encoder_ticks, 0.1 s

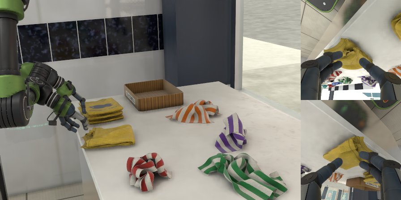R joints -79 -35 125 -58 -99 -48, 265 -66 102, 49 23 -84, -65 74 -18, 34, tips 0 -26 145, 12 25 147, -12 25 147. L joints -42 -46 130 -47 -53 -70, 286 111 102, 37 -42 -83, 79 61 5, 34, tips 0 26 146, 12 -25 147, -12 -25 147. Torso joints 721. Base. Camera 135 -1486 644, 27 91 -30, 95 -30 -5
1147,1653,3470,1393,925,1504,34,0,-26,145,12,25,147,-12,25,147,1569,1520,3531,1512,1443,1256,34,0,26,146,12,-25,147,-12,-25,147,721,0,0,2048

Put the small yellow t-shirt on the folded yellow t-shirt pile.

1194,1655,3480,1428,920,1553,72,0,-47,145,12,46,147,-12,46,147,1628,1530,3541,1589,1410,1278,73,0,49,146,12,-47,147,-12,-47,147,721,0,0,2048
